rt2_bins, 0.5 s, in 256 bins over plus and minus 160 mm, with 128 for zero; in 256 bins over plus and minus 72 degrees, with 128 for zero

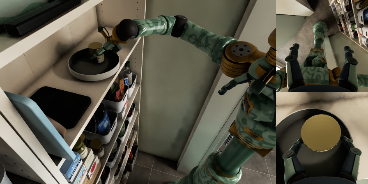R 335 -564 1500, 39 -63 -67, -85 -53 0, 71, tips 0 -41 96, 0 41 96. L 301 -40 1633, 0 0 -100, 0 -100 0, 83, tips 0 50 96, 0 -49 97. Camera 590 -6 1859, -47 -55 -69, -78 62 3

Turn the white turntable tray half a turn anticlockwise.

0 114 158 138 131 129 128 149 128 140 128 128 109 128 128 128 128 128 128 128 0 128 128 128 128 128 128
